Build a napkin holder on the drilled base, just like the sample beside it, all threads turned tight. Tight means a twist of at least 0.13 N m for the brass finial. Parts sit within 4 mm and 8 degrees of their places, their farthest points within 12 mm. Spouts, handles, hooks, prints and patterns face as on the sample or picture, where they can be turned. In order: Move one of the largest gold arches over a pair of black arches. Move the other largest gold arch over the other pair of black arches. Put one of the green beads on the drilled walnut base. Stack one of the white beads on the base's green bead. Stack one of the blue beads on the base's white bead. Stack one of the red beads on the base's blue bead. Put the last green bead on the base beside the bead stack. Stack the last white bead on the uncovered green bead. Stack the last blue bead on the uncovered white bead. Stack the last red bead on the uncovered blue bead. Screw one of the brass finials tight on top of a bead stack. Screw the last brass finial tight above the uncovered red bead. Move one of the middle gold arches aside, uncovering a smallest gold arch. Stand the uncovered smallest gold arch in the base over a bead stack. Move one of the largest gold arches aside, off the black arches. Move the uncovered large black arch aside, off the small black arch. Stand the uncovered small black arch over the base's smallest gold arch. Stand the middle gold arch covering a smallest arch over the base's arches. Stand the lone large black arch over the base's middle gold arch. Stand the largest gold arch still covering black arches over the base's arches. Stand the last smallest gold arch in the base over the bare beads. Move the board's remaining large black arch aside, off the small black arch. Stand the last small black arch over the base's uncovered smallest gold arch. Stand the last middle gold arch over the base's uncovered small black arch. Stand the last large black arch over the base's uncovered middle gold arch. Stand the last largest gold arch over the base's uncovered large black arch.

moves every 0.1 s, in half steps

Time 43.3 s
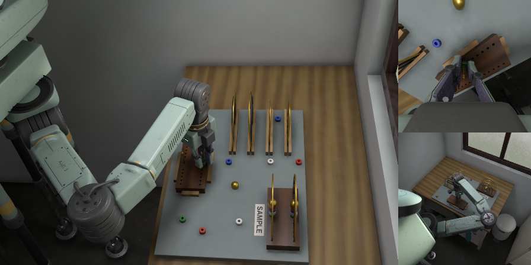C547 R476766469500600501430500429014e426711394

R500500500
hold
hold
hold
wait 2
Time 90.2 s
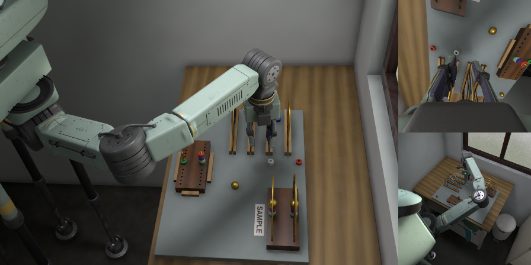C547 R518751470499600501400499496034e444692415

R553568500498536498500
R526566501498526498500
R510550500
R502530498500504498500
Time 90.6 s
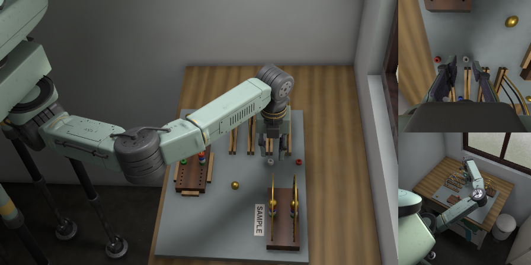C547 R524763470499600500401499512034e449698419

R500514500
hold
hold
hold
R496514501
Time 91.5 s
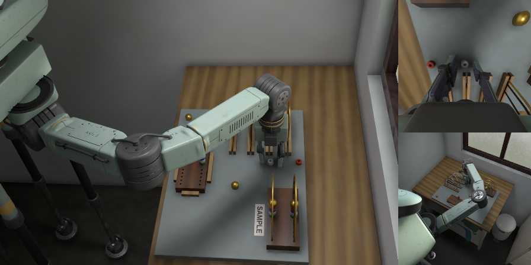C547 R522770470500600500401500512034e449701417

hold
hold
R500498500500500500475
hold
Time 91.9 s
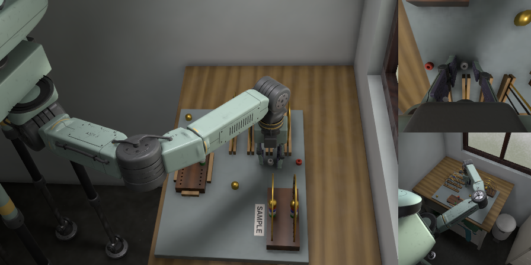C547 R522771470500600500401500512033e449702417

hold
hold
hold
hold
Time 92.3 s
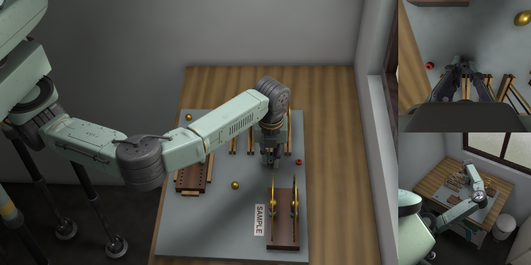C547 R522771470500600500401500512014e449702417

hold
R500500500500500500494
R500498500
R500484500
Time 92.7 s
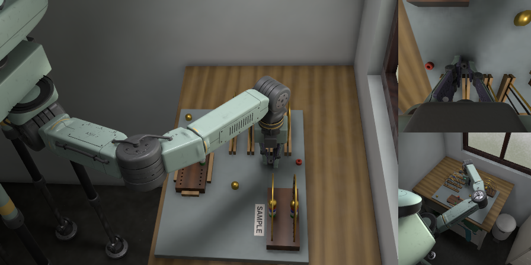C547 R522771470500600500401500512014e449702417

R498466502
R485442501500498500504
R469426500500494500500
R447422502500490500500
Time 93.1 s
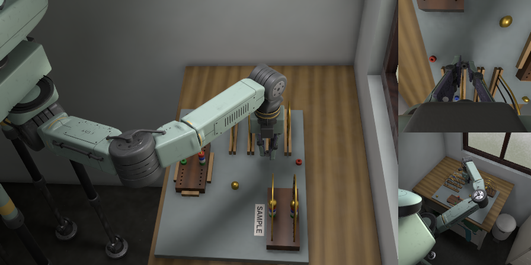C547 R520762470500600500401500511013e446696416

R428426503500488502500
R416438502500486502500
R408448503502486502500e455492459
R404456502502486502500e455502457
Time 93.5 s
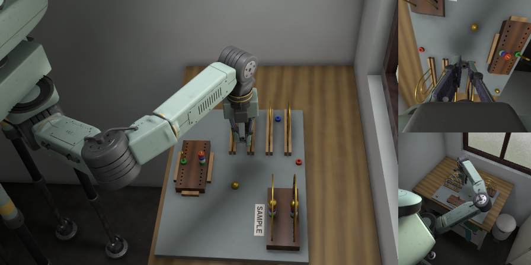C547 R501745471501600500400501500013e436689408

R402464502500486502500e452494462
R396472502500486502500e448486466
R393486504502486502500
R400508503502490502500
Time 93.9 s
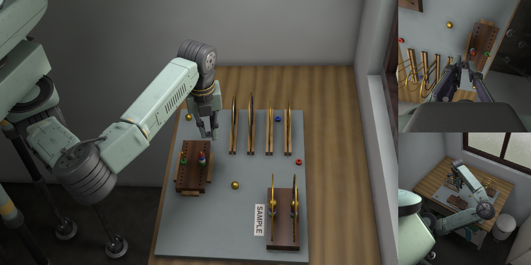C547 R479739471501600500401501490013e424687400

R406530502499492504500
R432544503
R461550503502498502500
R482542501
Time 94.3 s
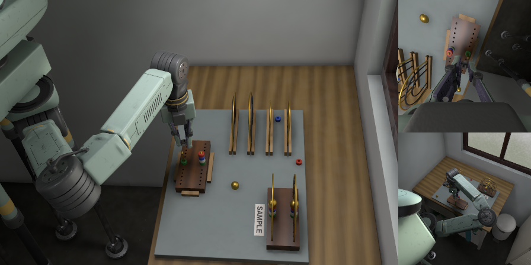C547 R465746472500600500401500486013e417690394

R494528501
hold
hold
R500500500
hold
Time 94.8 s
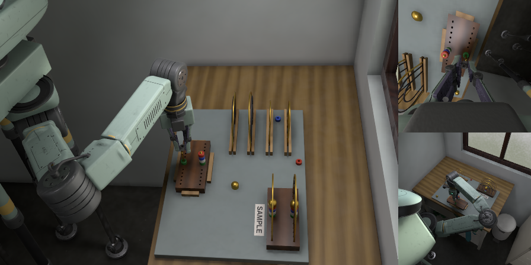C547 R463751472500600500401500486013e417691394

hold
R498502500
R496502497
R495504495
R496506497
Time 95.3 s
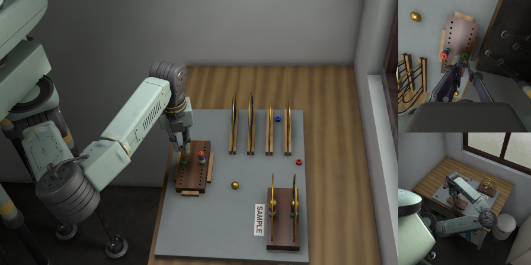C547 R463752471500600500401500486013e417692393

R498508500
R500508500
R500508500
R500508500
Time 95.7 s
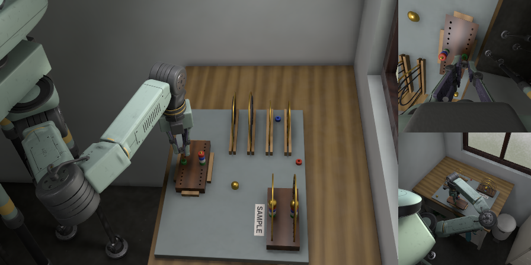C547 R463753471500600500401500486013e417692393

R500508500
R500508498
R500508498
R500500500
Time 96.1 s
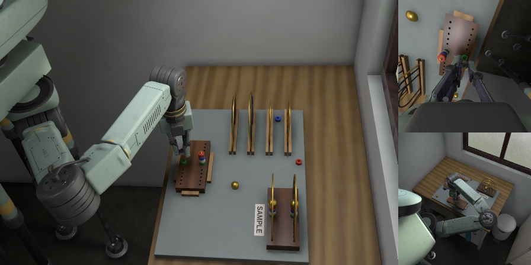C547 R463755471500600501401500486013e417693393

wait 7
R500502498
R500502500
hold
hold
hold
R498502500
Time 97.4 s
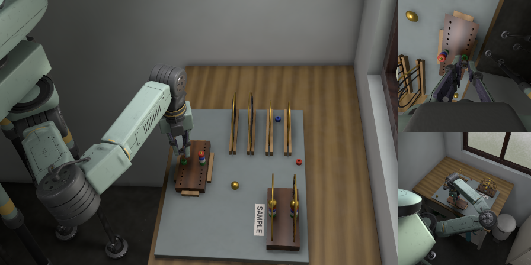C547 R463755471500600500401500486013e417693393

hold
hold
R500500498
hold
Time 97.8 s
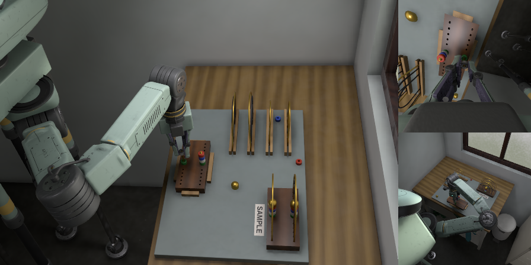C547 R462755471500600500401500486013e416693393

R502500498
R502500500
hold
R500504502
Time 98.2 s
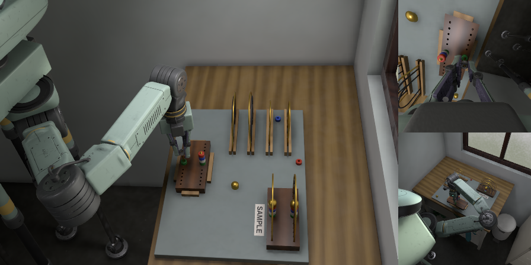C547 R463755471500600500401500486013e417693393

R500506502
R500504500
hold
hold
hold
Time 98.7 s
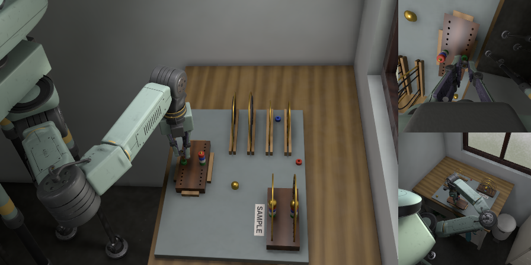C547 R463756471500600500401500486013e417693393

R500510500
R500520500
R500526500
R500528500
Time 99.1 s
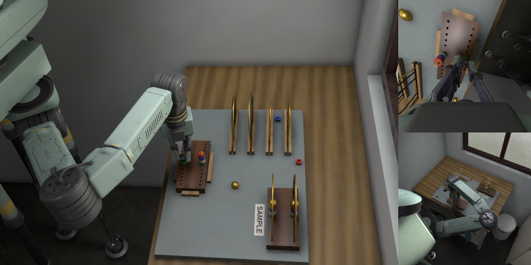C547 R463759471500600500401500486013e417695393

R500522500
R498516500500500500514
hold
R500502500
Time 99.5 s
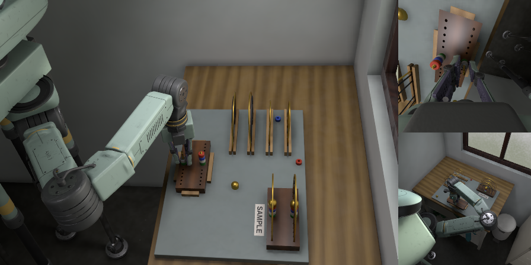C547 R462763471500600500401500486018e418696392

hold
hold
hold
R500498500
R500484500
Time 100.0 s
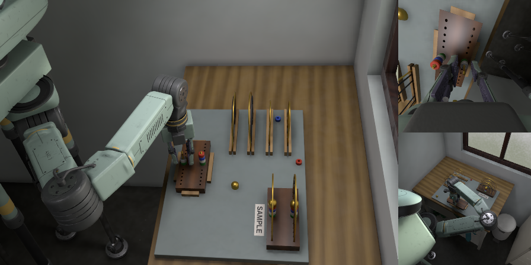C547 R462763471500600500401500486028e418696392

R500466500
R502446502
R507432503500498500540
R524422515500488500540
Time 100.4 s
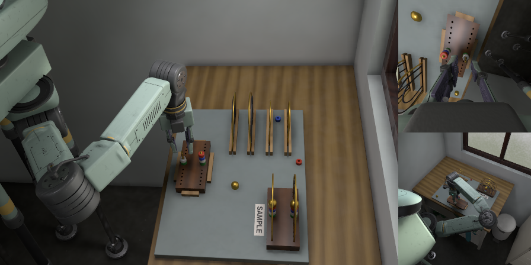C547 R464750471500600500401500484029e417692393

R543422529500474500540
R565434541500460500540
R578448550500452500540
R585458555500450500540
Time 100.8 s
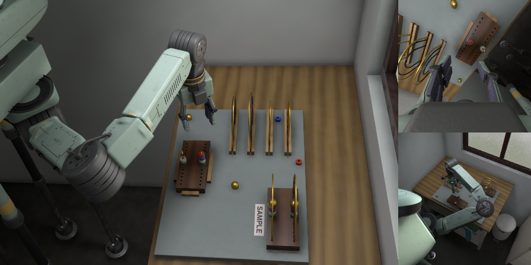C547 R476737479500600501408500460057e429688402

R587462555498450500537
R585466555498450498500
R588468560500448498500
R588480560500450498500
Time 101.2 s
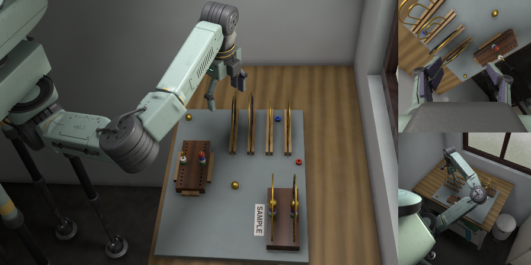C547 R495729492499600500430500429092e445688419

R588490562500450498500
R590502562500450498500
R590510562498450498500
R588520560498450498500
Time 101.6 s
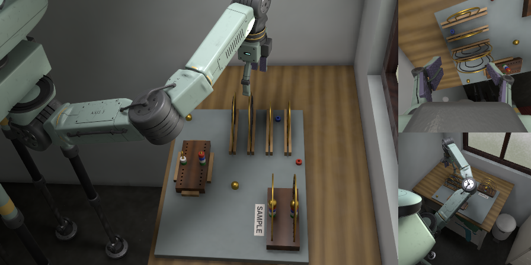C547 R516729507498600500466499406094e458690439

R583530555501454496500
R571556546501466496500
R558582538501478496500
R540598526
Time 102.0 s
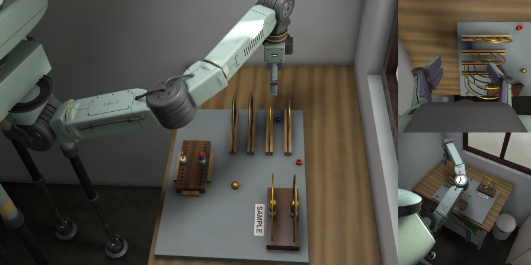C547 R530742516499600500488500401094e464697456

R526604515
R513594507498500498500
R506580503
R502554500
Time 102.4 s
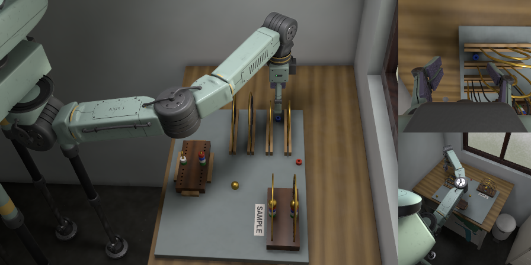C547 R533760518499600499488499401094e467707457

R502530498
R500514500
hold
hold
hold
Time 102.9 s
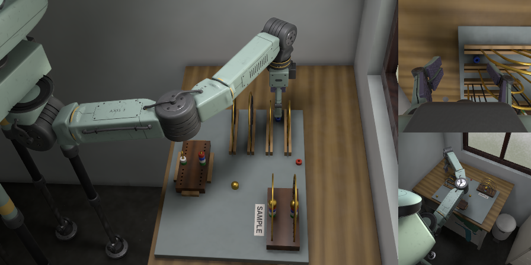C547 R533764518500600500488500401094e467709457

R500514500
R500530500
R500536498
R500532500
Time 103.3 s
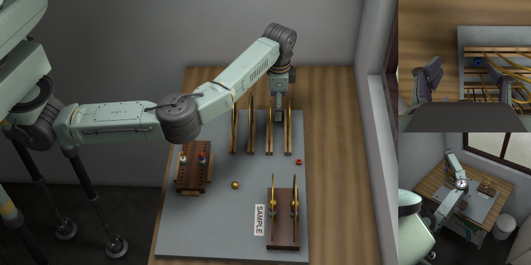C547 R533769518500600500488500401094e467711456

R500520500
hold
hold
R500500500500500500460
